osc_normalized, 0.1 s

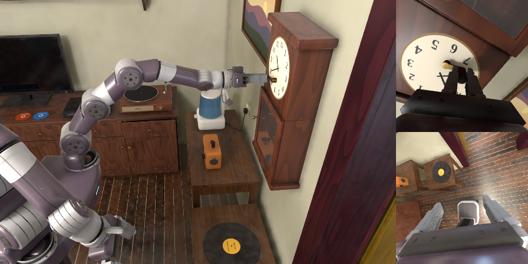R 353 -220 1290, 35 25 -90, 13 -97 -22, 94. L 745 389 1502, 99 15 0, -15 94 -29, 22. Camera 571 -665 1997, -6 81 -58, 100 6 -1

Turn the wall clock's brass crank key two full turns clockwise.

[0.000, -0.001, 0.000, 0.000, 0.000, 0.000, -1.00, 0.002, -0.017, 0.043, 0.285, 0.051, -0.003, 1.00]
